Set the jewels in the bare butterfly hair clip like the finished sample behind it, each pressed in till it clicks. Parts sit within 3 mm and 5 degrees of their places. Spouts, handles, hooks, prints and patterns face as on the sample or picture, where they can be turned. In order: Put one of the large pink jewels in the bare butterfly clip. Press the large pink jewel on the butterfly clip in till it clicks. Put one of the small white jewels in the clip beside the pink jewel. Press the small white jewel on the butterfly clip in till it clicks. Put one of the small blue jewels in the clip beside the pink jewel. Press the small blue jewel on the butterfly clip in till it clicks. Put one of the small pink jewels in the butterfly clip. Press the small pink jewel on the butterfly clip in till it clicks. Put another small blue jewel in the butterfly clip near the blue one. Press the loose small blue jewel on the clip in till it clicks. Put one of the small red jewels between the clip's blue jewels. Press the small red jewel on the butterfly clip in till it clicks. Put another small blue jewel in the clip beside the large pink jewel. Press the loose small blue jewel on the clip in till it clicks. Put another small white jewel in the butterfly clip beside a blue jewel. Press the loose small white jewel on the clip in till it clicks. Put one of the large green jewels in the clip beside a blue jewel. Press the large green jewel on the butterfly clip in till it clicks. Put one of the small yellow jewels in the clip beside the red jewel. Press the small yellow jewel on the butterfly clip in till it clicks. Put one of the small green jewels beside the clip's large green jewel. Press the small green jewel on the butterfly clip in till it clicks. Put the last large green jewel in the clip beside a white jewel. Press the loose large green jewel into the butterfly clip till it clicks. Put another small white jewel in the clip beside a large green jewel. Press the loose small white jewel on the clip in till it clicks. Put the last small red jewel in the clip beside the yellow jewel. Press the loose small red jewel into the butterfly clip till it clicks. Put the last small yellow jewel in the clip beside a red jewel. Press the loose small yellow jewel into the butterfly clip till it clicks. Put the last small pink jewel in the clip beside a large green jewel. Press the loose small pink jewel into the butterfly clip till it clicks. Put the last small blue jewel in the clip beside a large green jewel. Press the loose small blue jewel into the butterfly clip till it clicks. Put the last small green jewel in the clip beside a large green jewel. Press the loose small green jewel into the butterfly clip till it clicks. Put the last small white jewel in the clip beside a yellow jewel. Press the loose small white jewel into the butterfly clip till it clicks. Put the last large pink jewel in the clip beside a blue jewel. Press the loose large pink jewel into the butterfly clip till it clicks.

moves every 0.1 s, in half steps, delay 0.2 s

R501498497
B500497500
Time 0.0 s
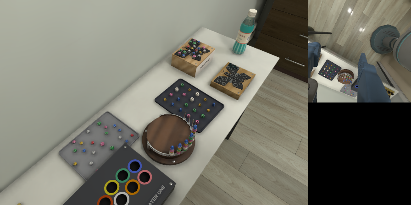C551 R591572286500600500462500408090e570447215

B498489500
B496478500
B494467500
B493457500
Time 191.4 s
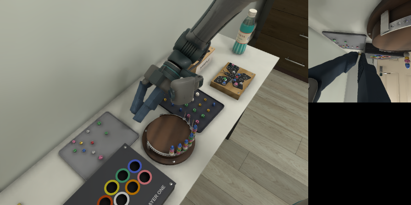C551 R491621336439550438564486425006e557511326

R591498557500504500500
R594500558500504500500
R594498558500504500500
R593496556502504499500
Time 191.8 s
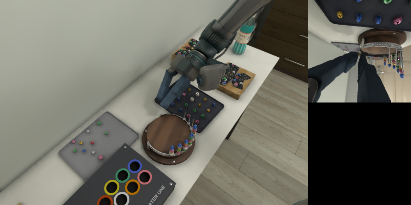C551 R510621348438550440562485423006e570512333

R591498557502504499500
R591498557500506500500
R591500557
R593498556500504500500
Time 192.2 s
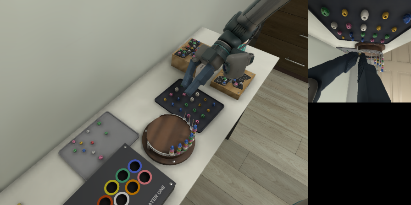C551 R529621360436551443559486421006e583514338

R591498557502504499500
R591498557502506499500
R590500555
R588502552500504500500
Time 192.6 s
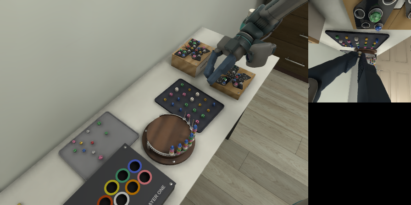C551 R548621373434551445557486419006e596519342

R576506545500504500500
R563510537500504500500
R541508525
R524504515
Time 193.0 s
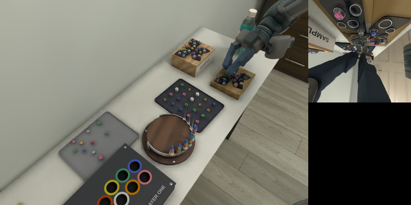C551 R564622383432551447554486417006e607527345

R511500505
hold
hold
hold
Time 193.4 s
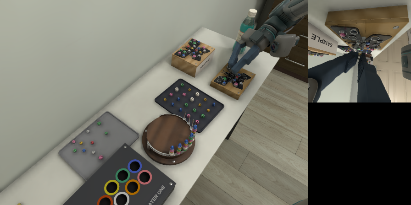C551 R570624387432551447554486417006e611532347

R501506497
R501514497500502500500
R501518497
R501514497
R501508497
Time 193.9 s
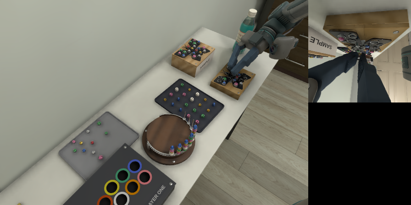C551 R570626387432551447553485417006e611533347

R501504497
hold
hold
hold
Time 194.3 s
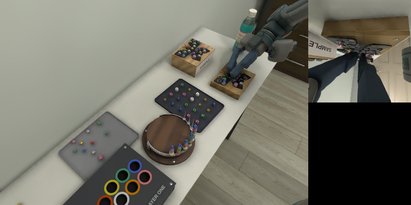C551 R570629387431551448553485416006e611535347

R501498497500500500504
hold
hold
hold
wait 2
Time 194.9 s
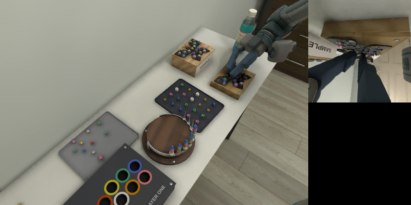C551 R570629387431551448553485416010e611535347

hold
R502488496508500504500
R503480498517500511500
R507478507519500511500
R508486519517500511500
R507496517511500505500
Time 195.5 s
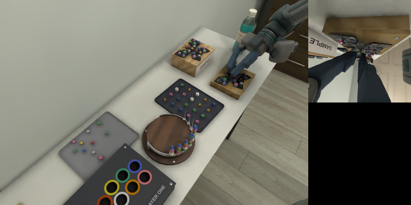C551 R570627387430551450553492416010e612532346

R503502505504500502500
R501506497
R499508496
R498512497
